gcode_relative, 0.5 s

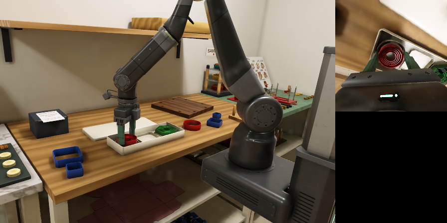R 404 279 898, 0 0 -100, 50 -87 0, 72. Base. Camera -310 741 1270, 70 -65 -30, -66 -75 6

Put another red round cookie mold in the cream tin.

G91 G1 X-0.1 Y0.2 Z-6.5 A-0.2 B0.0 C0.0 S82.1
